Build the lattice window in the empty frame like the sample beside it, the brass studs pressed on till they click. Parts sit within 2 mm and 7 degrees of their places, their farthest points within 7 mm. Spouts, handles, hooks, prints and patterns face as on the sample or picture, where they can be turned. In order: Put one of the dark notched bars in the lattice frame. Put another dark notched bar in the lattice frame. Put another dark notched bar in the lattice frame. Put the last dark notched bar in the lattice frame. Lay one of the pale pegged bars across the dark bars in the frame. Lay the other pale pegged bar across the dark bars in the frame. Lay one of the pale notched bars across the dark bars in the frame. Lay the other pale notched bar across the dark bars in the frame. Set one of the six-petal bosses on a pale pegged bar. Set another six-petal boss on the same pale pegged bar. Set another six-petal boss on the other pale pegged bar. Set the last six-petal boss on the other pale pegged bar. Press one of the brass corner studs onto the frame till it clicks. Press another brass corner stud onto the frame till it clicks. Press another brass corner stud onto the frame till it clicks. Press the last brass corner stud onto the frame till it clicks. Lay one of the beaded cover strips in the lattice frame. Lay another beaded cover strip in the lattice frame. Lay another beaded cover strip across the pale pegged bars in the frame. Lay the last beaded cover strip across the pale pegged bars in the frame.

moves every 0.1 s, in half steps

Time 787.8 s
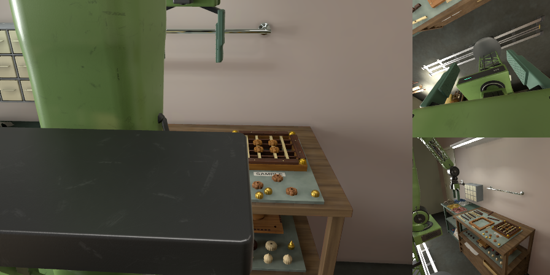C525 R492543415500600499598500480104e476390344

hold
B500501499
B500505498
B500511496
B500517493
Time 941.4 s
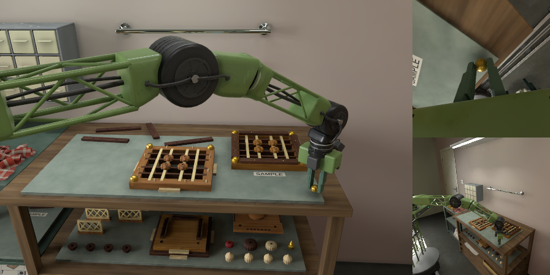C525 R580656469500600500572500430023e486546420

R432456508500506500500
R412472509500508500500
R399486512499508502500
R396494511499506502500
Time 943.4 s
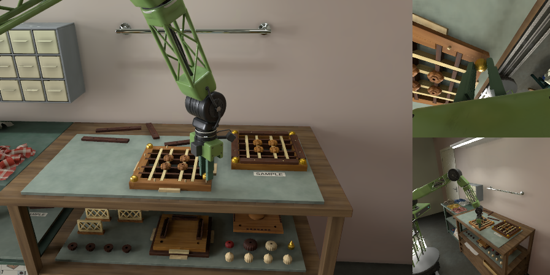C525 R499651479500600500556500417023e453489441

R500510500
R500518500
R500526500
R500526500
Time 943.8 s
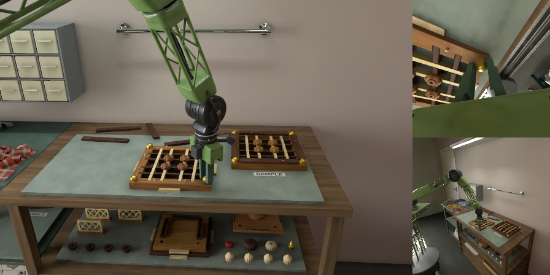C525 R499655479500600500556500417023e454492441

R500530500
R500536500
R500538500
R500536500
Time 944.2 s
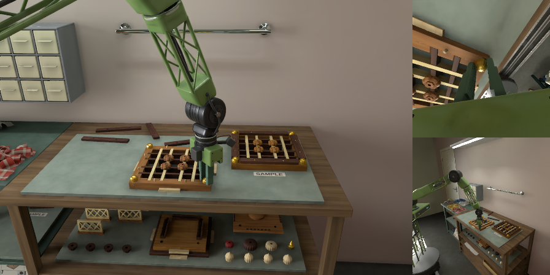C525 R499656479500600500556500417023e455493442

R500526500
R500518500
R500514500
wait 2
R500506500
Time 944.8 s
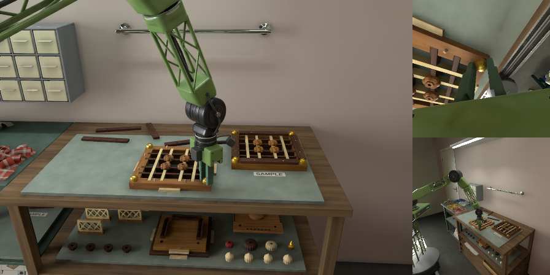C525 R499656479500600500556500417023e454493442

R500498500
R500494500
R500492500
hold
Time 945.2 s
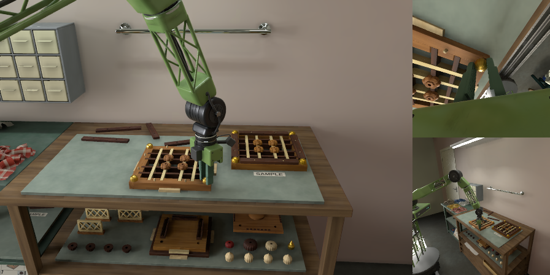C525 R499655479500600499556499417023e454492442

hold
hold
R500502500
R500506500
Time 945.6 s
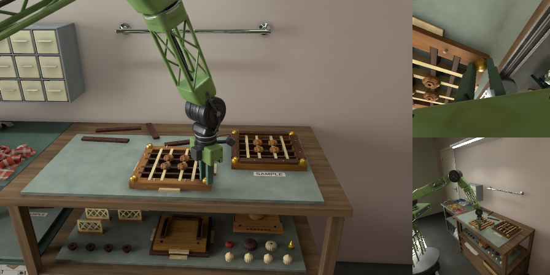C525 R499656479500600500556500417023e454492442

hold
hold
R500502500500500500510
R500502500500500500508
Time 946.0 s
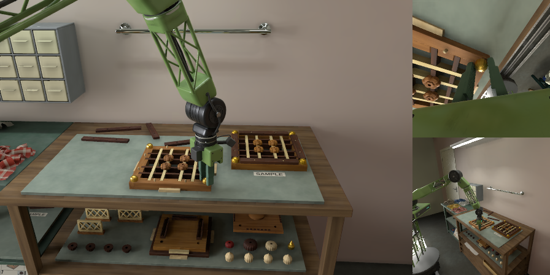C525 R499656479500600500556500417031e454493442

hold
hold
hold
hold
R500484500
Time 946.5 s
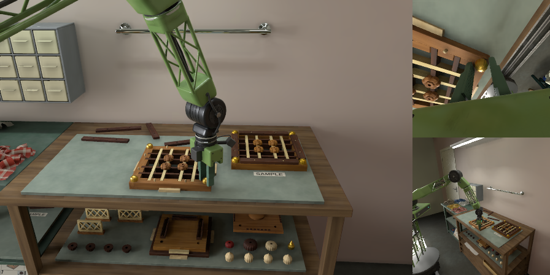C525 R499656479500600500556500417032e454493442

R497468505
R493460523500504500500
R489466548500506500500
R483478578500508500500
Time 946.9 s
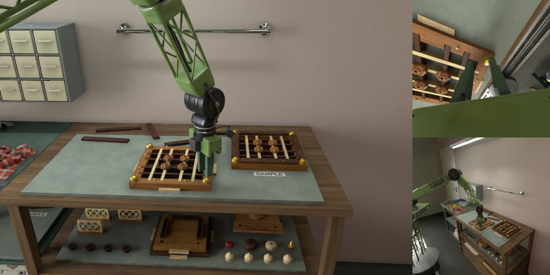C525 R498649484500600500554500416032e451488443

R478488598500510500500
R478498609500512500500
R478500609500512500500
R478500609500512500500
